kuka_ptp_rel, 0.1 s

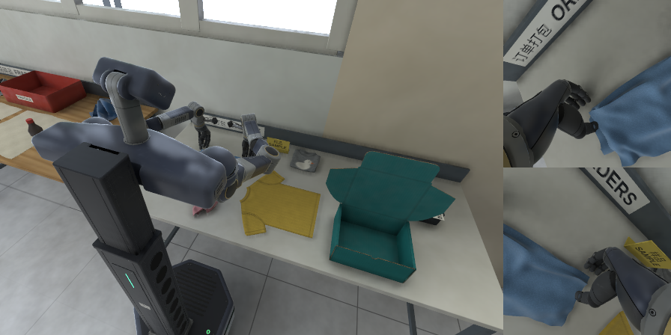R joints 13 72 -74 45 61 -78 31, 620 -111 34, -43 0 -90, 90 0 -43, 52, tips 15 13 125, 21 79 126, 4 81 125, -12 79 122, -28 80 110. L joints 17 71 -72 46 59 -79 27, 619 145 31, -44 0 -90, -90 0 44, 44, tips 15 -17 125, 21 -76 126, 4 -76 125, -13 -74 122, -28 -77 109. Torso joints 547. Base. Camera -417 -473 923, 72 22 -66, 33 -94 4

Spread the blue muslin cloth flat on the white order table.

R: PTP_REL {A1 -0.06, A2 0.09, A3 0.06, A4 -0.11, A5 0.03, A6 -0.06, A7 -0.07}
R: GRIP(54.6)
L: PTP_REL {A1 -0.05, A2 0.11, A3 0.07, A4 -0.14, A5 0.04, A6 -0.06, A7 -0.11}
L: GRIP(45.7)
